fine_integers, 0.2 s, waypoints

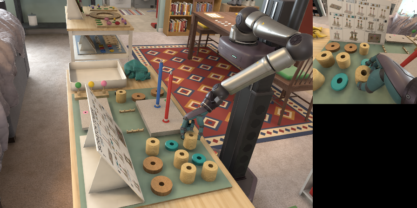R 408 259 76, 16 44 -88, 94 -35 0, 33, tips 15 13 124, 15 79 125, 6 44 67, -10 40 60, -21 40 54. Base. Camera 881 1063 773, -30 -81 -51, -95 31 8
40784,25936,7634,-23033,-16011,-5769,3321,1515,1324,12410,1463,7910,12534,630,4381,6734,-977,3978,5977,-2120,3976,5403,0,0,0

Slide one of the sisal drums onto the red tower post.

40731,25938,13571,-23025,-16004,-5764,1832,1611,2674,12236,1596,6547,12346,630,4381,6434,-977,4078,5677,-2120,4076,5203,-6,0,0
